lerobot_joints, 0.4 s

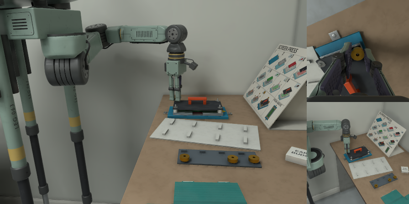R joints -112 103 84 120 76 89 1, 486 323 63, 0 0 -100, 14 99 0, 23. Torso joints 605. Base. Camera 762 -627 339, -36 89 -29, 93 36 -4
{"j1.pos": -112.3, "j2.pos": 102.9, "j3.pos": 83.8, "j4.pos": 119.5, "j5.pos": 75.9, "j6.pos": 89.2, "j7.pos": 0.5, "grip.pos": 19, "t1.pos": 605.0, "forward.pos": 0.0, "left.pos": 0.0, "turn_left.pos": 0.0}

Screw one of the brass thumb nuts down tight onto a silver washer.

{"j1.pos": -111.9, "j2.pos": 100.0, "j3.pos": 82.3, "j4.pos": 119.3, "j5.pos": 77.3, "j6.pos": 92.0, "j7.pos": 32.3, "grip.pos": 10, "t1.pos": 605.1, "forward.pos": 0.0, "left.pos": 0.0, "turn_left.pos": 0.0}
